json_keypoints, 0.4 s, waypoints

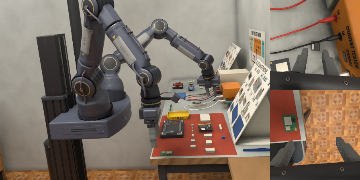R 347 -398 871, 1 0 -100, 0 -100 0, 87. L 597 373 823, 12 39 -91, 95 -31 0, 29. Base. Camera 486 -1441 1286, -18 96 -22, 98 16 -10
{"right": {"points": [346.5, -397.4, 990.7, 347.6, -344.2, 870.6, 347.3, -451.2, 870.8]}, "left": {"points": [582.2, 326.5, 933.1, 620.5, 365.2, 823.4, 573.9, 380.2, 823.3]}, "base": [0.0, 0.0, 0.000]}

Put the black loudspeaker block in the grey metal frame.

{"right": {"points": [346.6, -397.5, 990.6, 347.8, -344.2, 870.5, 347.4, -451.3, 870.7]}, "left": {"points": [581.4, 326.4, 912.9, 619.3, 365.5, 803.2, 572.6, 380.1, 803.2]}, "base": [0.0, 0.1, 0.000]}
